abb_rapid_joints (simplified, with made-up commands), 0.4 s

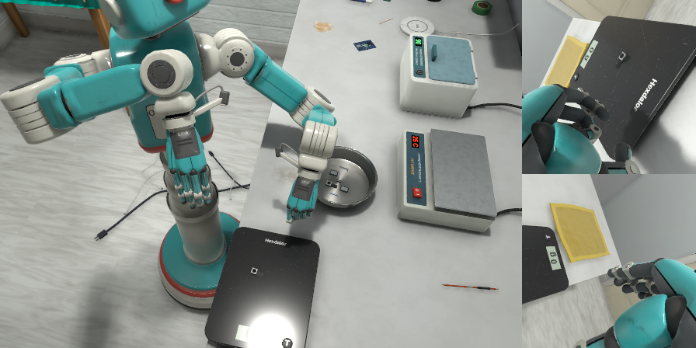R joints 124 12 -80 87 -99 97 -106, 366 28 1103, 0 0 -100, 100 0 0, 63, tips 10 -8 81, 14 69 82, 3 70 83, -8 70 80, -19 69 68. L joints 26 47 -4 117 64 -87 -9, 348 197 899, 1 0 -100, -80 60 -1, 13, tips 11 -15 72, 11 -47 73, 4 -29 49, -6 -27 43, -14 -26 39. Torso joints 319. Camera 726 22 1595, -57 16 -81, 27 96 0
T_ROB_R: MoveAbsJ [124.4,11.6,-80.5,87.3,-98.7,97.3,-105.6], v10, fine, tool0;
T_ROB_R: g_MoveTo 63.4;
T_ROB_R: Set_thumb [9.8,-7.6,81.3];
T_ROB_R: Set_index [13.9,69.4,82.1];
T_ROB_R: Set_middle [2.6,69.8,82.7];
T_ROB_R: Set_ring [-8.3,70.1,80.3];
T_ROB_R: Set_little [-18.6,68.6,67.6];
T_ROB_L: MoveAbsJ [26.2,46.7,-3.8,116.6,64.3,-86.8,-9.2], v10, fine, tool0;
T_ROB_L: g_MoveTo 12.7;
T_ROB_L: Set_thumb [10.7,-15.2,71.7];
T_ROB_L: Set_index [10.9,-46.8,72.5];
T_ROB_L: Set_middle [4.3,-28.9,48.6];
T_ROB_L: Set_ring [-6.4,-26.6,43.3];
T_ROB_L: Set_little [-13.7,-25.7,38.9];
Set_torso [319.3];

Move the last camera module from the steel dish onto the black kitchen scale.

T_ROB_R: MoveAbsJ [124.5,11.7,-80.5,87.0,-98.6,97.3,-105.9], v10, fine, tool0;
T_ROB_L: MoveAbsJ [-1.6,51.7,29.1,116.6,79.6,-88.7,-28.7], v400, fine, tool0;
T_ROB_L: g_MoveTo 11.4;
T_ROB_L: Set_thumb [10.7,-16.3,72.1];
T_ROB_L: Set_index [11.0,-45.6,73.0];
T_ROB_L: Set_middle [4.3,-28.9,49.5];
T_ROB_L: Set_ring [-6.9,-26.6,43.7];
T_ROB_L: Set_little [-13.7,-25.7,39.8];
Set_torso [318.3];
